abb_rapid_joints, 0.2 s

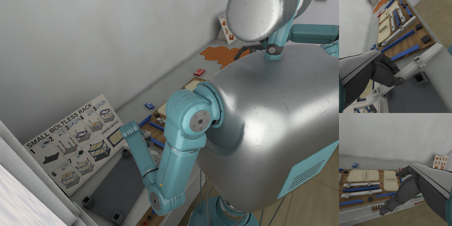R joints 57 91 -54 133 69 -50 67, 411 -301 354, 8 39 -92, 99 -15 2, 96, tips 15 -12 123, 21 106 124, 4 106 125. L joints -7 18 11 117 37 -85 -42, 342 306 91, -8 14 -99, -76 64 15, 15, tips 16 -27 126, 21 -58 124, 4 -56 123. Torso joints 406. Base. Camera -265 425 835, 70 -30 -65, -44 -89 -6
T_ROB_R: MoveAbsJ [56.7,90.8,-53.8,133.2,68.6,-50.1,67.0], vmax, fine, tool0;
T_ROB_R: g_MoveTo 96.0;
T_ROB_R: Set_thumb [15.0,-12.0,123.1];
T_ROB_R: Set_index [21.2,105.6,124.3];
T_ROB_R: Set_middle [4.1,106.3,125.3];
T_ROB_L: MoveAbsJ [-7.4,17.6,11.5,116.8,36.9,-84.6,-41.6], vmax, fine, tool0;
T_ROB_L: g_MoveTo 15.4;
T_ROB_L: Set_thumb [16.5,-26.8,126.5];
T_ROB_L: Set_index [20.7,-58.0,123.9];
T_ROB_L: Set_middle [4.4,-56.5,123.4];
Set_torso [405.8];
Set_base [0.0,0.0,0.0];

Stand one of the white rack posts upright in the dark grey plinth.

T_ROB_L: MoveAbsJ [-10.3,17.9,12.3,124.2,28.3,-85.9,-35.9], vmax, fine, tool0;
T_ROB_L: g_MoveTo 0.4;
T_ROB_L: Set_thumb [16.5,-37.0,124.4];
T_ROB_L: Set_index [20.5,-52.6,121.8];
T_ROB_L: Set_middle [4.6,-52.4,121.6];
Set_base [0.0,0.1,0.0];
